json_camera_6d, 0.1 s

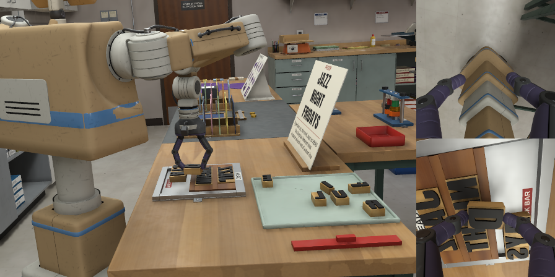R -46 80 1322, 6 97 25, -98 1 21, 45, tips 0 -31 146, 0 31 146. L -465 -11 1573, 5 97 25, 97 -11 23, 56, tips 0 37 146, 0 -36 147. Base. Camera 467, -6 -97 -25
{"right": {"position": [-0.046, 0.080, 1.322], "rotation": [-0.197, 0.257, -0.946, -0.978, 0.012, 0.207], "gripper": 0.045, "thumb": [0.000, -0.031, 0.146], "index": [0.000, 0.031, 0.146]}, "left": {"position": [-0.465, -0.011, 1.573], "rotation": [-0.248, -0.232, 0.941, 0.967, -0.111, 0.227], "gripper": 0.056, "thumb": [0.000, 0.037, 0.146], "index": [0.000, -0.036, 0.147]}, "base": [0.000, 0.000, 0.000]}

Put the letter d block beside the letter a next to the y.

{"right": {"position": [-0.088, 0.083, 1.331], "rotation": [-0.050, 0.255, -0.966, -0.997, 0.043, 0.063], "gripper": 0.031, "thumb": [0.000, -0.019, 0.144], "index": [0.000, 0.014, 0.142]}, "left": {"position": [-0.466, -0.011, 1.573], "rotation": [-0.248, -0.231, 0.941, 0.967, -0.113, 0.227], "gripper": 0.056, "thumb": [0.000, 0.036, 0.146], "index": [0.000, -0.036, 0.147]}, "base": [0.000, 0.000, 0.000]}
